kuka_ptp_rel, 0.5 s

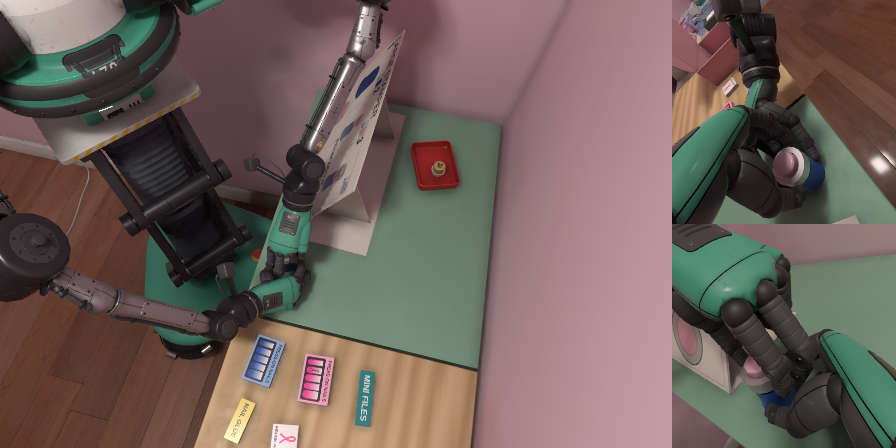R joints 71 6 -137 55 -152 -40 -72, 372 103 19, -62 51 -60, 64 77 0, 31, tips 16 23 124, 24 69 126, 6 69 125, -10 43 56, -22 41 51. L joints 90 50 -134 114 34 -17 46, 365 108 61, -1 -1 -100, -56 83 0, 46, tips 15 -15 124, 24 -77 125, 6 -77 125, -10 -40 59, -22 -41 54. Torso joints 358. Base. Camera 724 -54 939, -35 29 -89, 62 79 2

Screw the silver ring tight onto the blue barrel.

R: PTP_REL {A1 -0.01, A2 0.02, A3 -0.01, A4 -0.06, A5 -0.01, A6 -0.10, A7 0.02}
R: GRIP(16.0)
R: SET_thumb({thumb_x -0.6, thumb_y -0.9, thumb_z 1.0})
R: SET_index({index_x 0.2, index_y 1.1, index_z -0.6})
L: PTP_REL {A1 -18.91, A2 4.41, A3 19.51, A4 6.91, A5 -17.69, A6 -28.76, A7 30.04}
L: GRIP(46.8)
L: SET_thumb({thumb_x 0.3, thumb_y -2.1, thumb_z 0.0})
L: SET_ring({ring_x 0.1, ring_y 0.9, ring_z 2.5})
L: SET_little({little_x 0.5, little_y 1.8, little_z 4.3})
